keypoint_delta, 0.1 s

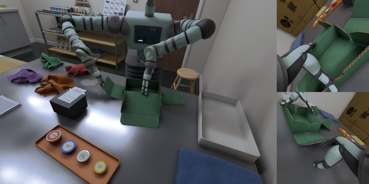R -189 467 699, 30 95 9, 45 -6 -89, 49, tips 12 8 104, 18 70 105, 4 69 105. L 71 455 668, 0 100 5, 13 -5 99, 81, tips 13 32 89, 22 -123 79, 3 -132 82. Base. Camera 509, 4 59 80, 100 -7 0

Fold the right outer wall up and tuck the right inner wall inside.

R522489500480506487497501497t500500500i500500500m500500500 L500511494502492512504505522t500500500i501511512m503512514 B500500500
